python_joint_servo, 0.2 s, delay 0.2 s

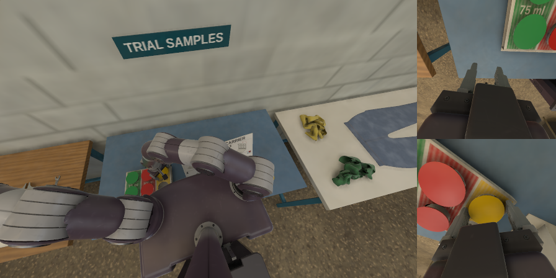R joints -56 67 28 59 0 26 17, 314 190 57, 0 1 -100, 62 -78 0, 85. L joints 67 39 39 97 0 6 -83, 185 488 126, 0 0 -100, -26 -97 0, 42. Torso joints 949. Base. Camera 3 -15 926, 46 -15 -88, -30 -95 0
right.servo_j([-0.979, 1.162, 0.485, 1.035, 0.005, 0.451, 0.299])
right.gripper.move(0.085)
left.servo_j([1.175, 0.677, 0.672, 1.697, 0.006, 0.096, -1.444])
left.gripper.move(0.042)
torso.move(0.949)
base.move(0.000, 0.000, 0.000)

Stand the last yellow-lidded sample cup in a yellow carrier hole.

right.servo_j([-0.978, 1.053, 0.500, 1.110, 0.005, 0.470, 0.299])
